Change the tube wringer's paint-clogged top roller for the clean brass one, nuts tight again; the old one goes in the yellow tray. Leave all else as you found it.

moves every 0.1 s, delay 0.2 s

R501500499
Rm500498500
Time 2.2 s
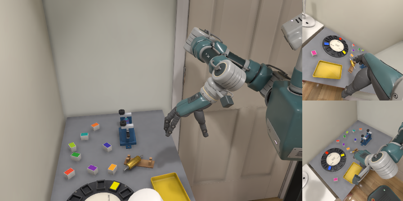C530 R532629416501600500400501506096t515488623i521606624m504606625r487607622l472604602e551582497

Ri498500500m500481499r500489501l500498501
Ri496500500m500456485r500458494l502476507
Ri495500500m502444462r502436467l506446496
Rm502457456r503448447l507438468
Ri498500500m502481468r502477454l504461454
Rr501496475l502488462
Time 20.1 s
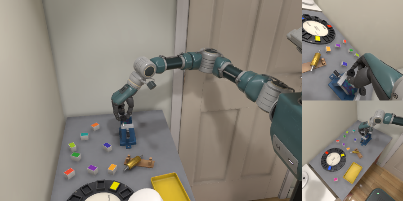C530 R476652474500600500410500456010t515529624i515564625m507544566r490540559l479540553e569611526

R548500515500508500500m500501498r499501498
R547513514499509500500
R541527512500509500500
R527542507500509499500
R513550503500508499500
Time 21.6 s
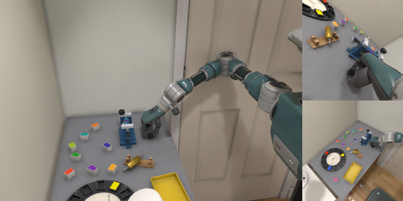C530 R503683483500600499401500484010t515529624i515564625m507545563r490542556l478541551e593619537

R501504500
R501505500
R501505499
R501499499
hold
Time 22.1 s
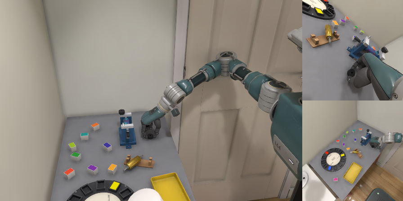C530 R503684483500600499401500484010t515529624i515564625m507545563r490542556l478541551e592620537

hold
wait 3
R501500499t501509498i502491498r500501500l500501500
R501501499t500503499i500497499l500501500
Rt500499500i500501500r500499500l500499500
R501500499t500499500i500501500r500499500l500499500
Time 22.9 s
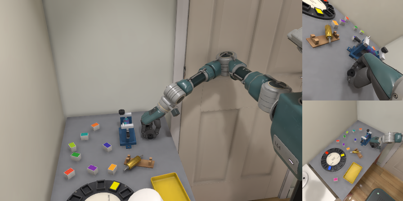C530 R503684483500600499401500484010t515529624i515564625m507545563r490542556l478541551e592620537

Rt500498500i500502500
Rt500498500i500502500
R501499499t500494500i500507500m500499502r500500502l501500501
R501496499t500491500i500509500m500499506r500499504l501500503
R501488499t500493500i500510500m499499508r500499503l501499503
R501479499501501501500i500504500m499499507r500499506l501499506
R502468499501507501500m499500506l500499504
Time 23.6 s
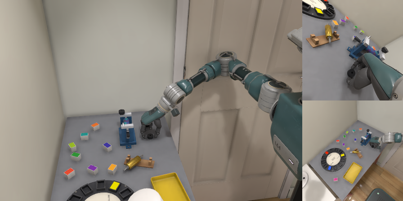C530 R503684483500600499401500484018t515524624i515570625m507544564r490541557l478541552e592620537

R502461499500513500500r500500504l500499504
R501456499499517500500r500500502l500500502
R499455499500519500500r500500502
R492456501500519500500l500500501
R484461505500519500500
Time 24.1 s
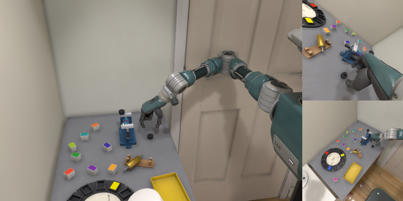C530 R504668483500600499400500500027t515518624i515576625m506543574r490540564l478539558e593618537

R473474510500519499500
R464487514501519500500e469490486
R459495515501519500500l501500500
R459498516500519500500
R461502515500519500500
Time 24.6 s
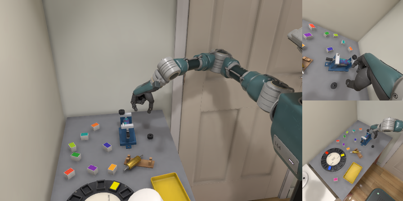C530 R493652487500600500406500534027t515518624i515576625m506543574r490540566l478539559e580614532

R463505514501518501500
R474512510501515501500
R486518505501510501500
R496516502501505501500
R500509500
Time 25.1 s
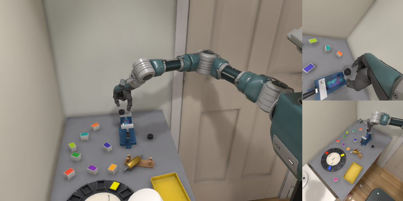C530 R473654495500600499421501562027t515518624i515576625m506543574r490540566l479539559e564612523

hold
R501501499500500500500
hold
hold
hold
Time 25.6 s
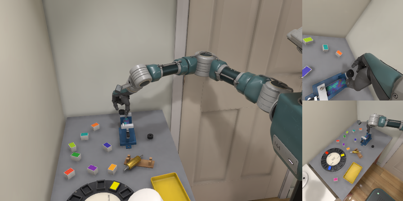C530 R471659495500600500424500565027t515518624i515576625m506543574r490540566l479539559e563614522

R502499498t501506500i500494500
Rt501511500i500489500
R502499498t500512500i500488500
Rt500511500i501488500
Rt500501499i500497499
Rt501508497i502490496m500500498r500501498l500500498
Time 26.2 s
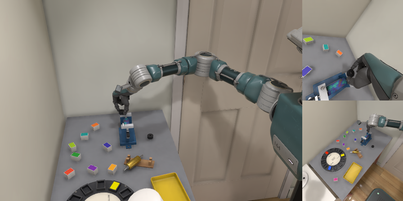C530 R472659495500600500424500565013t515527625i515567626m506543574r490540566l479539559e563614522

Rt501515495i502483494m500500497r500500497
Rt501518495i502482494l501500497
Rt501519494i502482494m500500497r500500497
R502499499500497500500i503482494m500500497r500500497l501501498
R501499499500484500500m500500497l500500498
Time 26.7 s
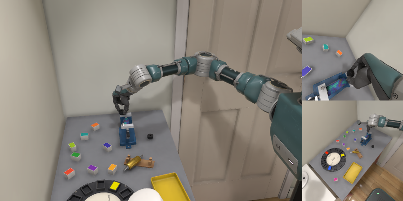C530 R472659495500600500424500565010t515529624i515565625m506543571r490540563l479539557e563614522

R501499499500469500500i503481494m500500497r500500497l500500498
R502499499500461500500e522502515
R501499499500459500500m500500497r500501497l500501498
R501499499500459500500
R501499499500462501500m500500497r500501498l500501498
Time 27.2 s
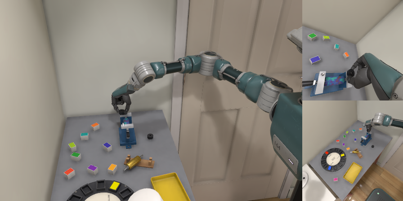C530 R472659495500600500406500534010t515529624i515565625m506544567r490540559l479539554e569615527

R501499499500476501500
hold
R501499499500498500500m500501499r499501499l500501499
hold
hold
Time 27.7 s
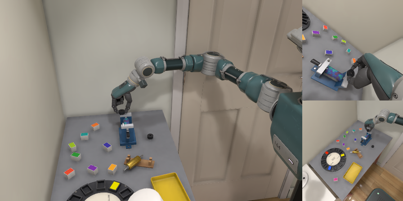C530 R471659495500600500401500484010t515529624i515564625m506544564r490541557l479541552e573616529

R500499498t501514496i502486496
R499499498t501505499i501495499
R497500498t500499500i500501500
R494501499i500502500
R491501502t500500499i500503500
R490501506t500502499i500504500
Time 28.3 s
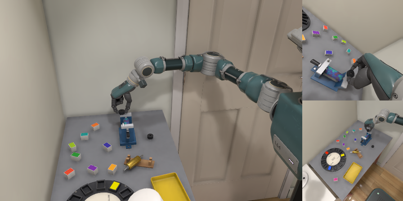C530 R471659495500600500401500484014t515526624i515564625m506544563r490542556l478542551e572616529

R487501507t500501499i500506500m500500502r500499502l500499501
R485500506t500500499i500509500m500499506r501498503l500498504
R483500499500500500500t501501500m500500506r500499506l500499503
R485500492m500500506l501499505e484498489
R490499485t503504500i500502500m500500506r500500503e488496491
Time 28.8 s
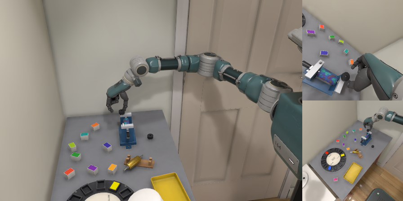C530 R465659498500600500401500484027t514516624i515571625m506544565r490541558l478540552e568616526

R496498481r500500502l501499504
R505498480t507503500r500500502
R514498484t508499501m500500501r500500502
R520500493t507496501r500500502l500500501
R520500502t504494501r500500502
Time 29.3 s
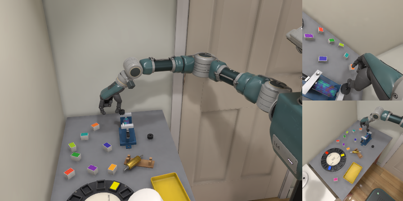C530 R460659492500600500401500483022t512522623i515576625m506544573r490540564l479539558e563615523

R515500509t500495501
R509500513t497496500
R502500515t495496500
R495500516t493498500
R488500512t492501500
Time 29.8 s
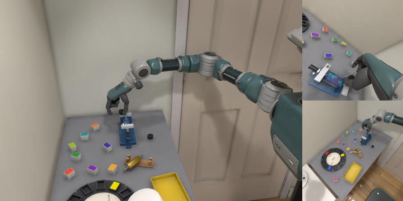C530 R468659493500600500401500484027t522518625i515576625m506544574r490540566l479539559e569616527

R484499505t492505500
R484499494t495506500
R487498488t498507500
R494498483t501507500
R502498480t505506500
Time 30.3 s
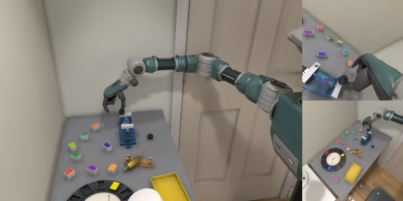C530 R462659498500600500401500484032t511513625i515576625m506544574r490540566l479539559e566616524

R511499482t507503500
R518500489t508498500
R520500499t507494501e515497510
R519500507t504491501e514499510
R513500513t501490501e512501508
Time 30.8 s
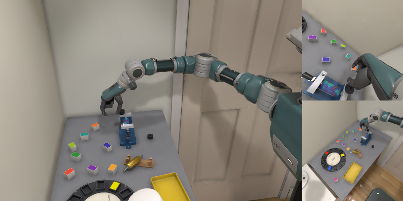C530 R462659490500600500401500483020t512525624i515576625m506544574r490540566l479539559e565616524

R506501517t498491500
R498501517t494493500
R491501515t491497500
R486501508t491502500
R484500499t493505500
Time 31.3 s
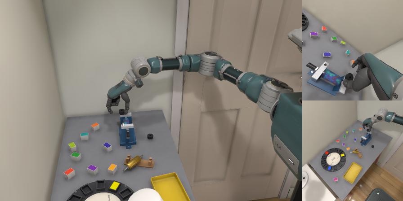C530 R467658495500600500401500484033t522512624i515576625m506544574r490540566l479539559e569615527

R486499490t496507500
R491498484t499508500
R500498481t502508500
R509499481t506507500
R517499486t509502501
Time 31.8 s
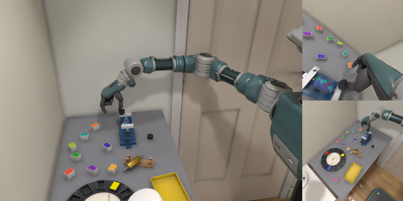C530 R460659496500600500401500484031t507514624i515576625m506544574r490540566l479539559e564615523

R520500494t510496502
R519501505t506493501
R516501512t503493501
R515500513t499494500
R515500511t497496500
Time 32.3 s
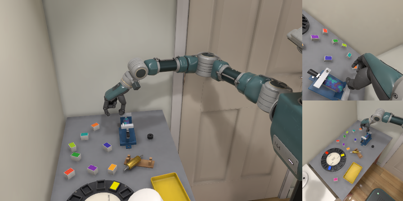C530 R466658490500600500401500483023t519522624i515576625m506544574r490540566l479539559e567616525

R511500506t496499500
Rt497501500
hold
hold
Rt500503500i500498501
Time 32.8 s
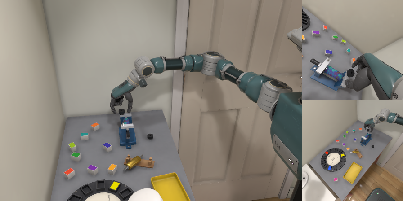C530 R471659495500600500401500484029t517516625i515576625m506544574r490540566l479539559e573616529

Rt500509500i500493501
R502500499t500512500i500488500
Rt499512500i500486500
Rt500511500i500493500
Rt500500499i500498500
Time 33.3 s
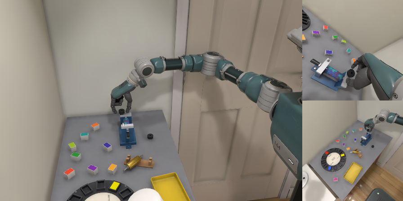C530 R471659495500600500401500484018t515524625i515570626m506544574r490540566l479539559e573616529

Rt501505498i501494498r500500499
Rt501509497i502488496m500500497r500500497l500500498
R501499499500497500500t501514496i502486495l501500497
R502499499500484500500m500500497r500500497
R502497499500472500500t501515496m500500497r500500497l501501497e496500497
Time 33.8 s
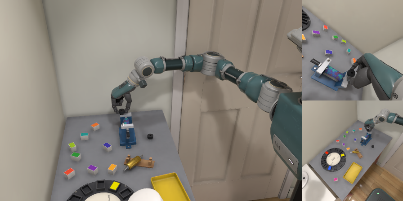C530 R471659495500600500401500484011t515528624i515564626m506544573r490540565l479539559e573616529

R501491499500477500500m500500497r500500497
R502483499500490501500m500500497r500500497l500500498
R506481499t502513497m500500497r500500497l500500498
R510481499500501500500
R520486500500503500500m500500497r500501497l500501498
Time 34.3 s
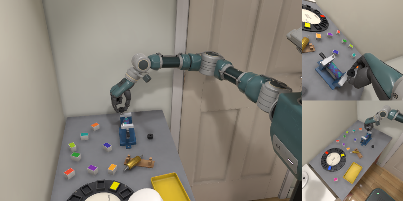C530 R471656495500600500410500456010t515528624i515564625m506544568r490540560l479540555e572616528

R530491499500505500500
R543496500500507500500t502514496m500500497l500501498
R550501499500508500500
R550513499500508500500m500501498r500501499l500501499
R542526498500508499500
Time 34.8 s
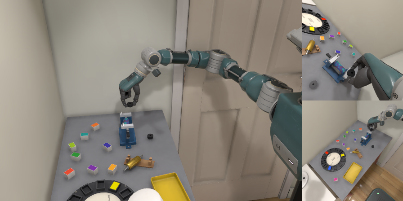C530 R481650495500600500408500460011t515528624i515563625m507544565r490541557l478541552e582616533

R527540499500508499500
R514548499500508500500r499502500
R505550499500508500500
R502545499500507500500
R501534499500505500500
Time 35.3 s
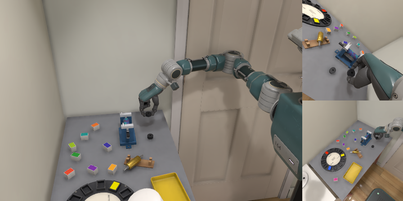C530 R501665495500600500403500476011t515528624i515564625m507545563r490542556l478542551e599618539

R502524499500503500500
R502517499
R501512499
R501507499
R501502499
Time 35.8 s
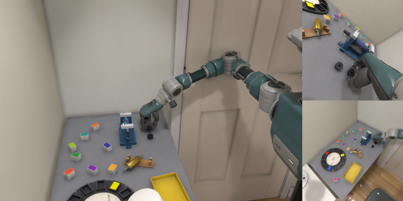C530 R502682495500600500401500484011t515528624i515564625m507545562r490543556l478542551e598620538

hold
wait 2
R501501499t501510498i502490498
Rt500503499i500497499
Rt500499500i500501500
Rt500499500i500501500
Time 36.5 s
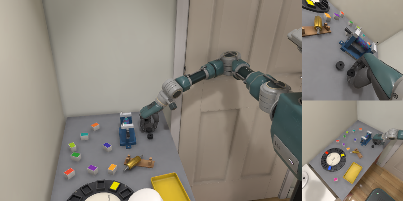C530 R502684495500600500401500484011t516528624i515564625m507545562r490543556l478542551e597620538

Rt500498500i500502500
Rt500498500i500503500
R501500499t500494500i500507500m500499502r500499501l500499501
R501498500t500487500i500514500m500499506r500500503
R501490500t500480500i500521500m500498507r500498506l501498505
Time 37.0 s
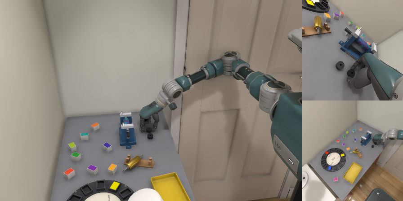C530 R501684495500600500401500484014t515526624i515566625m507545562r490543556l478542551e597620538

R501480499t500482499i500522499m500499507r500499504l501499504
R501467498t500490500i500511500m500500506l501498504
R501458498t500497500i500502500r500498503l500500504
R500450499r500498504
R496450499m500500501
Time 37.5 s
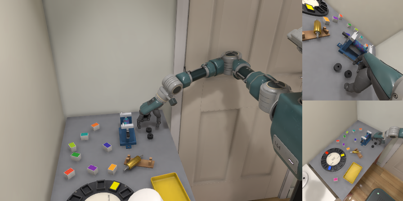C530 R501677495500600500401500484046t515506624i515590625m507543571r490541562l479539556e598619539

R483456500r500500502l501500501
R469467500r500501501
R457482500
R453495500
R459507500
